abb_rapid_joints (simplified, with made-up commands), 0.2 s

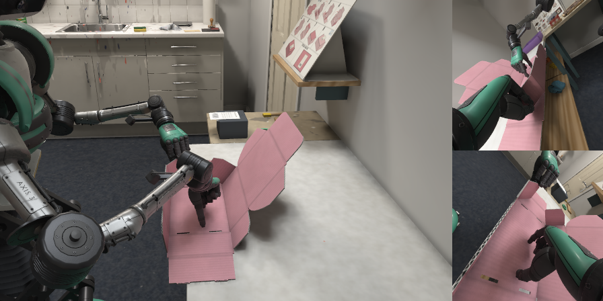R joints 41 45 -51 104 69 -58 -36, 468 -96 817, 12 -3 -99, 27 96 0, 45, tips 13 5 125, 14 88 126, 6 44 72, -10 40 64, -21 40 58. L joints 13 35 -12 103 89 -72 -69, 437 134 843, 13 -37 -92, -13 91 -39, 0, tips 14 -38 125, 18 -49 125, 6 -43 71, -10 -40 64, -21 -39 58. Torso joints 262. Base. Camera 279 -937 1415, 26 86 -43, 96 -28 1
T_ROB_R: MoveAbsJ [41.0,45.0,-50.9,104.3,68.9,-58.1,-35.7], v10, fine, tool0;
T_ROB_R: g_MoveTo 45.2;
T_ROB_R: Set_thumb [13.0,5.4,124.6];
T_ROB_R: Set_index [14.0,87.6,125.6];
T_ROB_R: Set_middle [6.3,43.6,72.2];
T_ROB_R: Set_ring [-9.9,40.4,64.4];
T_ROB_R: Set_little [-20.9,39.7,58.0];
T_ROB_L: MoveAbsJ [12.9,35.0,-11.6,103.2,89.1,-71.5,-69.2], v10, fine, tool0;
T_ROB_L: g_MoveTo 0.0;
T_ROB_L: Set_thumb [14.2,-37.7,124.7];
T_ROB_L: Set_index [18.2,-48.9,124.9];
T_ROB_L: Set_middle [6.2,-43.2,70.9];
T_ROB_L: Set_ring [-9.6,-40.2,64.1];
T_ROB_L: Set_little [-21.3,-39.2,58.1];
Set_torso [262.3];
Set_base [0.0,0.0,0.0];

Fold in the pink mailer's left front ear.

T_ROB_R: MoveAbsJ [40.6,44.8,-51.3,103.3,69.0,-57.8,-36.4], v40, fine, tool0;
T_ROB_R: g_MoveTo 48.9;
T_ROB_R: Set_thumb [14.8,3.3,124.7];
T_ROB_R: Set_index [14.7,90.7,125.6];
T_ROB_R: Set_middle [6.3,43.7,71.7];
T_ROB_R: Set_ring [-10.0,40.1,63.7];
T_ROB_R: Set_little [-20.6,39.6,57.4];
T_ROB_L: MoveAbsJ [22.3,34.0,-20.8,103.2,77.8,-73.4,-57.2], v200, fine, tool0;
T_ROB_L: Set_thumb [14.5,-41.6,123.6];
T_ROB_L: Set_index [18.1,-50.2,124.9];
T_ROB_L: Set_middle [6.4,-43.8,71.7];
T_ROB_L: Set_ring [-9.7,-40.7,63.5];
T_ROB_L: Set_little [-20.7,-39.1,57.6];
Set_base [-0.1,0.0,0.0];
